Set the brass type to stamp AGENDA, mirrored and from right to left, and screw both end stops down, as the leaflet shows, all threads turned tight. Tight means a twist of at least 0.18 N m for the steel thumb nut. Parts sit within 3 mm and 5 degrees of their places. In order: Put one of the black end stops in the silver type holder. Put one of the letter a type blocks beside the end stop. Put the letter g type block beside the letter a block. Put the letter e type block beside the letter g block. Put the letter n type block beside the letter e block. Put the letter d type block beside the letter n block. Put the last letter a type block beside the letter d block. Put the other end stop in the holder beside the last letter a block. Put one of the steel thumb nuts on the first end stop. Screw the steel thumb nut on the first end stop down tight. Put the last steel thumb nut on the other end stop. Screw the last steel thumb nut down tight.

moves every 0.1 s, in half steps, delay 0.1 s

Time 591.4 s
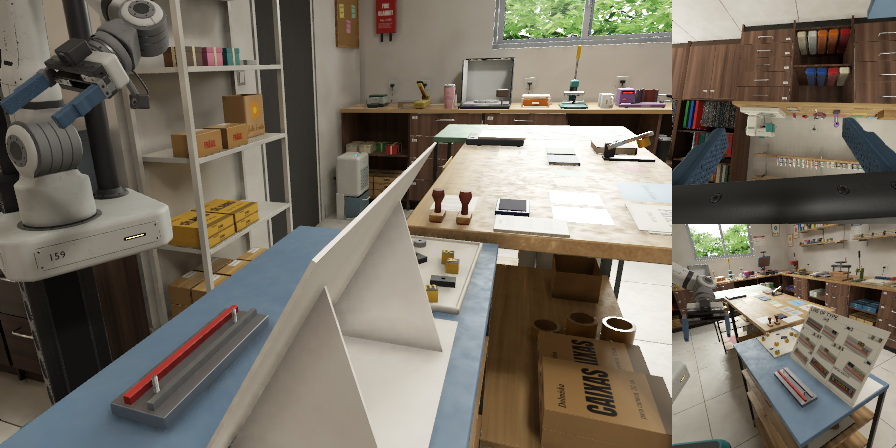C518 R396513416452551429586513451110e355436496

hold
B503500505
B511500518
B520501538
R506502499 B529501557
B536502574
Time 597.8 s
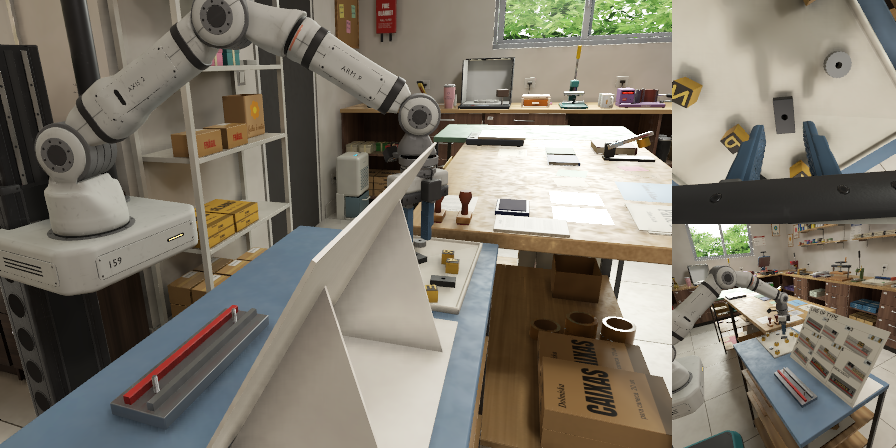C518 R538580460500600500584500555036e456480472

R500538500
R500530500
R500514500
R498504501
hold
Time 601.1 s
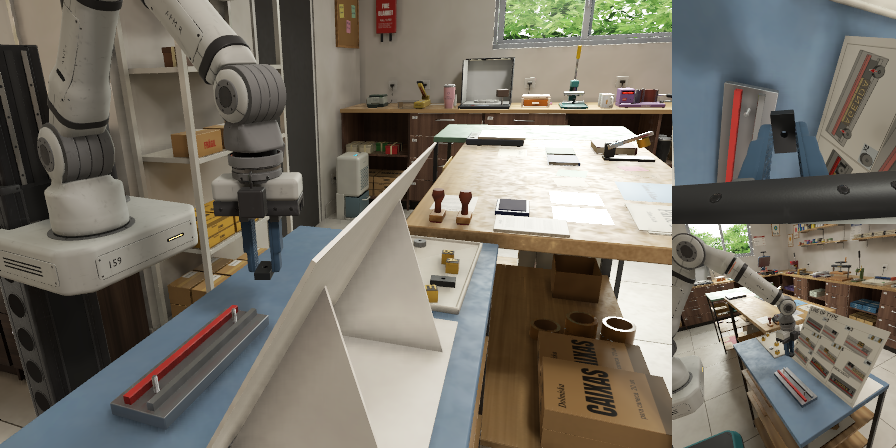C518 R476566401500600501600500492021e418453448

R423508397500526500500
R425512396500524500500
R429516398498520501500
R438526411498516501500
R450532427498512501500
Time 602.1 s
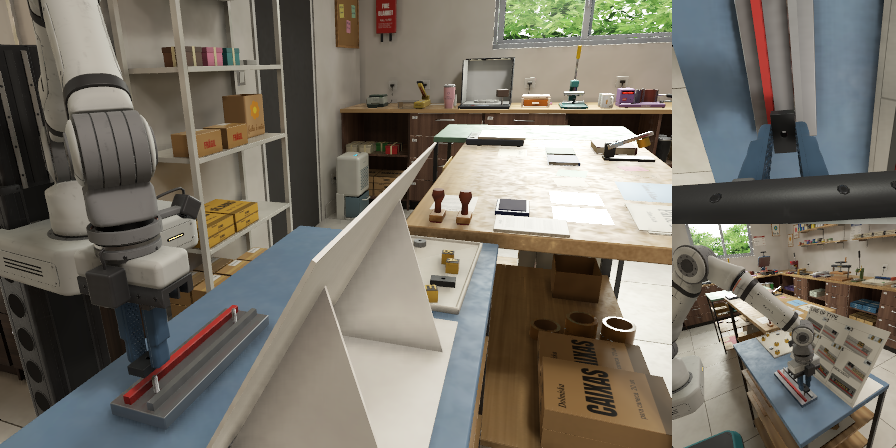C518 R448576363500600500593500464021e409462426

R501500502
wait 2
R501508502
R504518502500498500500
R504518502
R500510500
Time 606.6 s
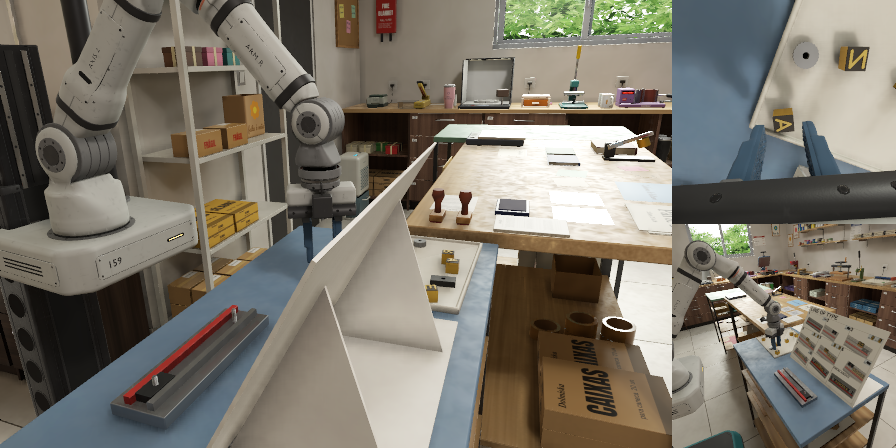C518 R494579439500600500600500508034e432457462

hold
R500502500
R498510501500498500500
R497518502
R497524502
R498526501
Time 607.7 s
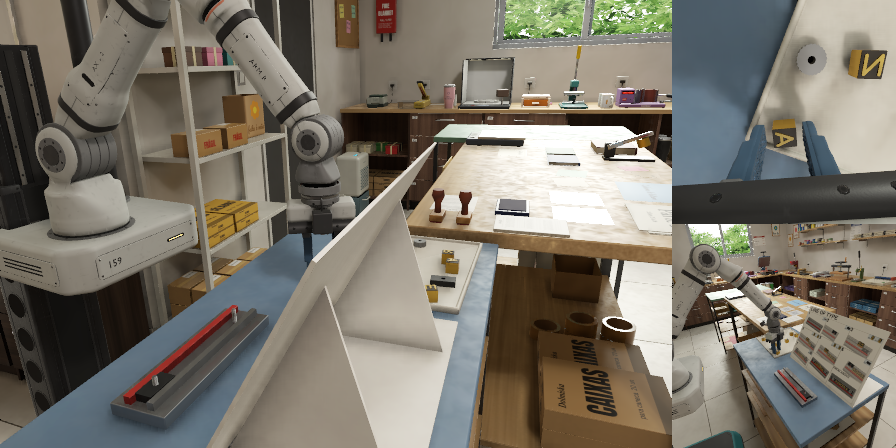C518 R494586439500600500600500508034e435460461

hold
R500502500
hold
hold
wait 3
R497488499
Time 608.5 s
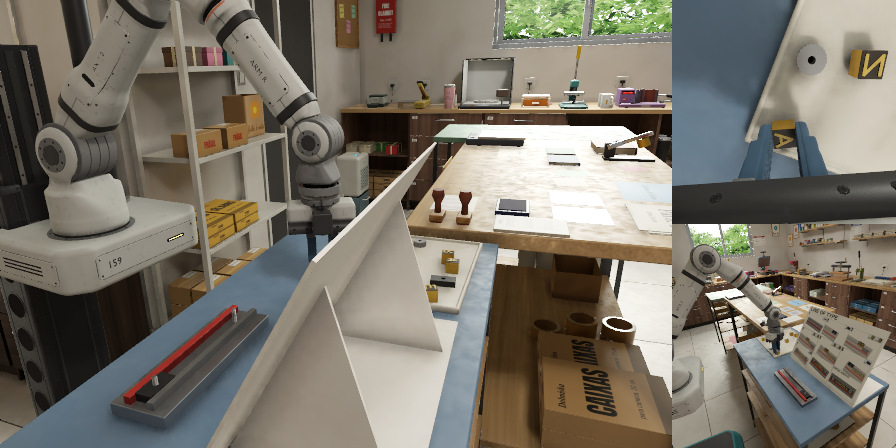C518 R494586439500600500600500508021e435460461

R496474498
R491452484500502500500
R481438467500506500500
R463442438500512500500
R447456413500516500500
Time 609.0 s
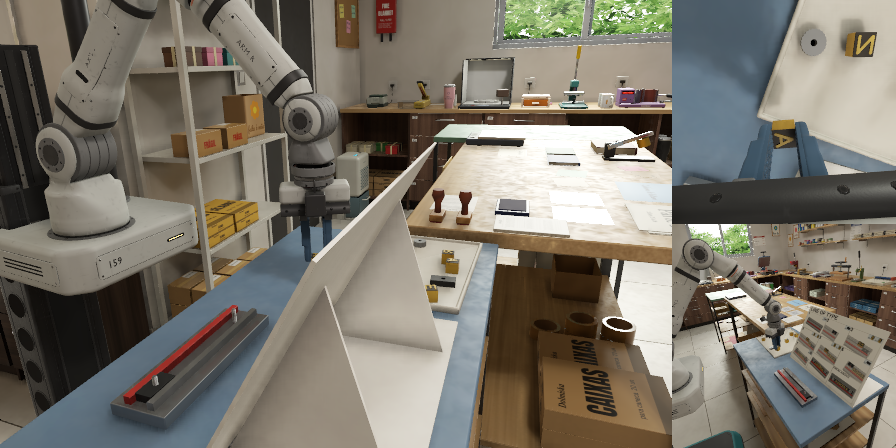C518 R492577436500600500600500506021e429456461

R438472399500518500500
R435480397499520503500
R435486397499522503500
R435492394498524501500
R435498394498524501500
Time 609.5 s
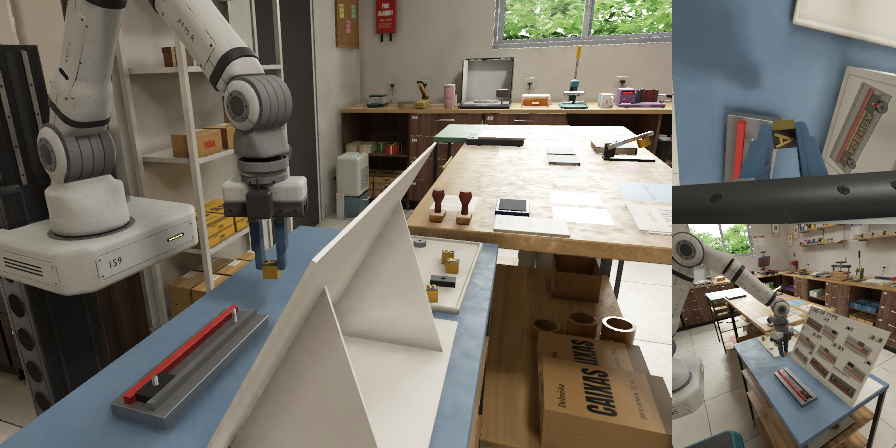C518 R475570408500600501599500487021e419452451

R434502395498522501500
R435508397500520500500
R437512398500518500500
R445520410498514501500
R455524427498512501500
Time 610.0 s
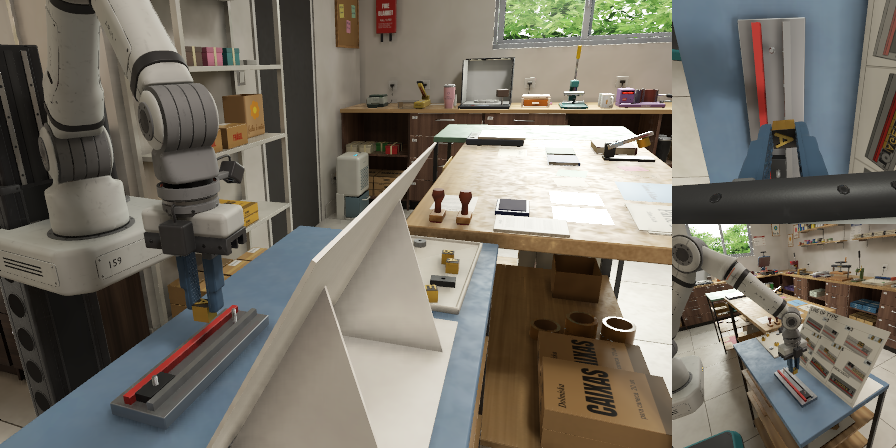C518 R459571383500600501595500470021e412455438

R470524453
R486522476
R495512491
hold
hold
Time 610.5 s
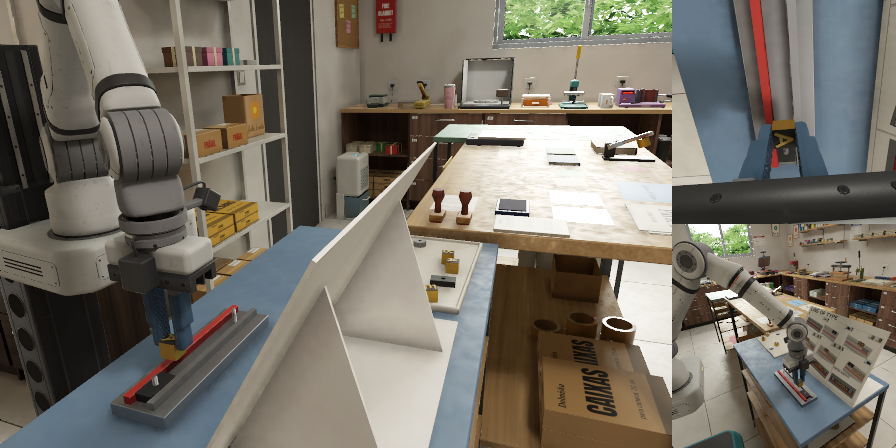C518 R452576372500600500594500465021e411460430

R501500502500502500500
hold
hold
R499502498
R497508499
R497518499
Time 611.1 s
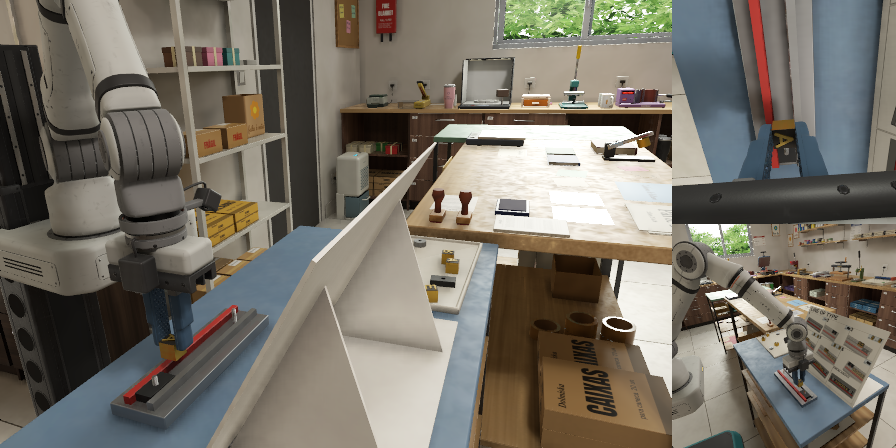C518 R452577372500600500593500464021e411460430

R500524500
R500522500
R499518498
R498514497
R498510497
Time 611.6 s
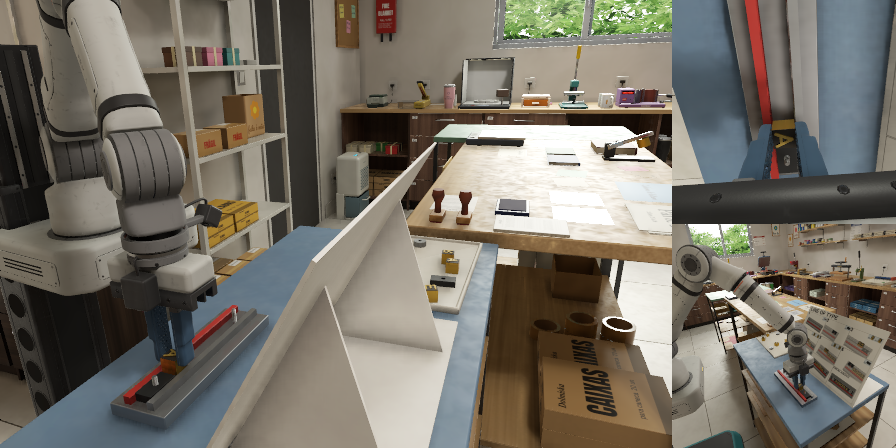C518 R452582372500600500593500464021e413462428

R499504498
hold
hold
R499504498500500500513
hold
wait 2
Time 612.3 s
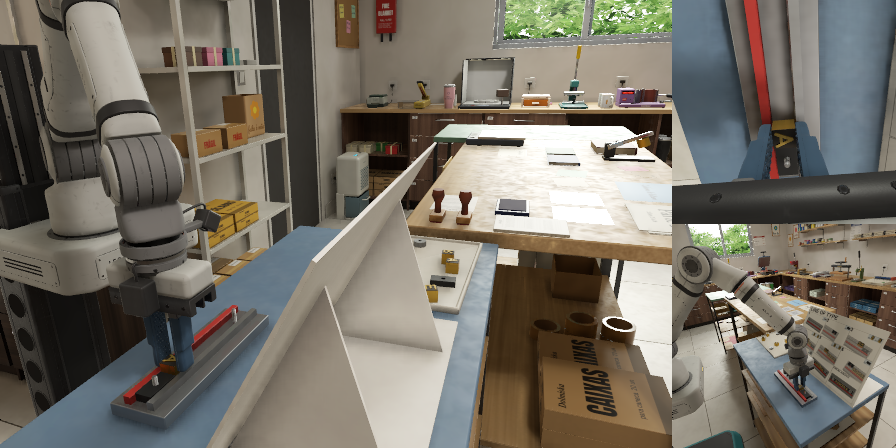C518 R452583371500600500593500464026e413463427

hold
hold
R500498500
hold
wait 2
R500488500
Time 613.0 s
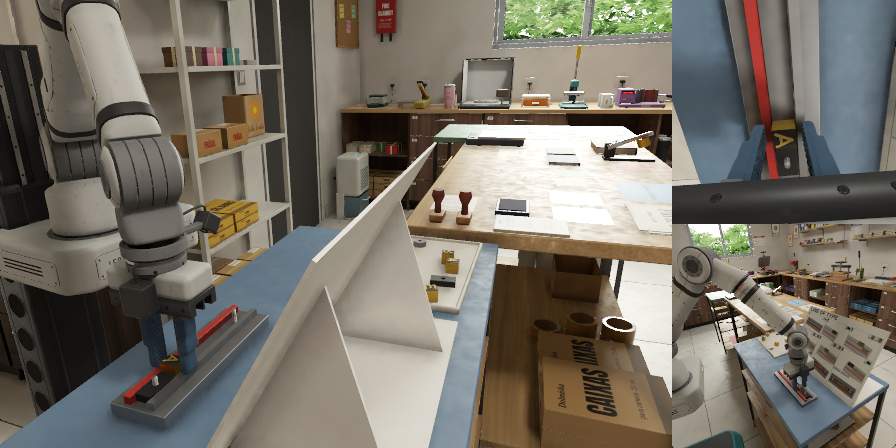C518 R452584371500600500593500464034e413463427

R503474505500502500503
R513464527498510501500
R529462553500520500500
R544468579500532500500
R552476597500544500500
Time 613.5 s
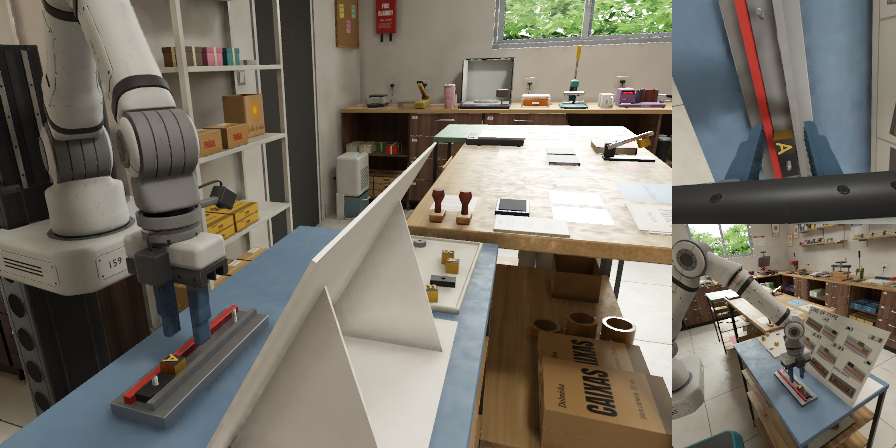C518 R456576378500600500589500455037e412459432

R556484604500552500500
R556488604502558499500
R555492602502562499500
R555494602502564499500
R557494601502566499500
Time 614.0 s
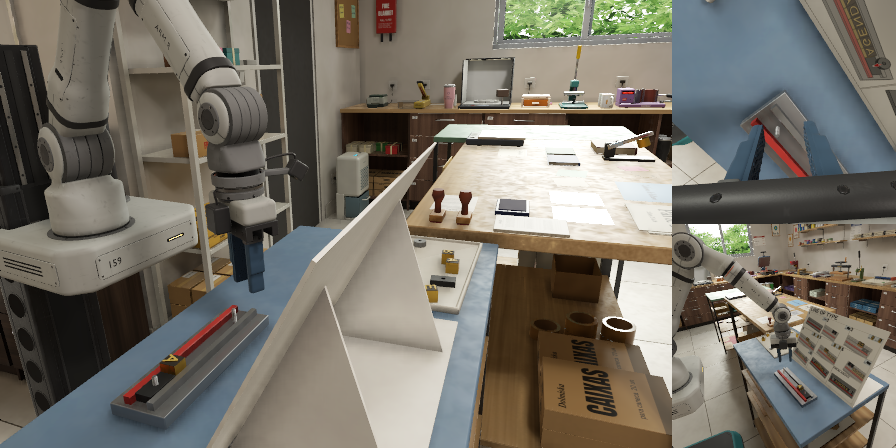C518 R469573403500600499560499420037e417453447

R553496599503568501500
R553498599503568501500
R553500599500568500500
R553500599500570500500
R555502598502570499500
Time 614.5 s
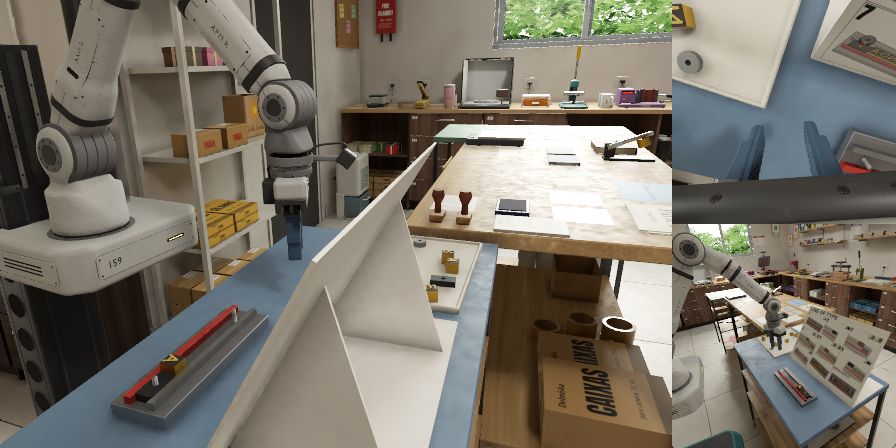C518 R485572432499600499496499400037e422452459

R555502598502568499500
R554504600502566499500
R555506602502564499500
R556508604502560499500
R556510604502556499500
